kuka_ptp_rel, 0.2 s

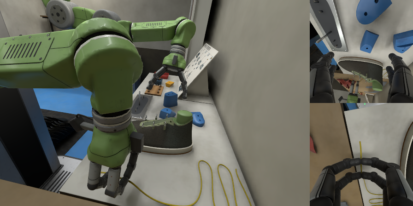R joints 3 -4 63 40 43 -123 -44, 542 -217 54, 0 0 -100, 10 99 0, 0, tips 18 -7 131, 18 6 131, -18 6 131, -18 -7 131. L joints 6 23 49 25 157 133 -50, 596 145 116, -11 -43 -90, 99 -3 -11, 126, tips 18 74 147, 18 -74 147, -18 -74 147, -18 74 147. Torso joints 730. Base. Camera 639 -397 349, -14 87 -47, 98 20 7

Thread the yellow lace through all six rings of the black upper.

R: PTP_REL {A1 -1.37, A2 -3.47, A3 4.96, A4 -0.70, A5 0.62, A6 -1.16, A7 13.54}
L: PTP_REL {A1 0.01, A2 -0.06, A3 0.04, A4 0.03, A5 0.00, A6 0.01, A7 -0.01}
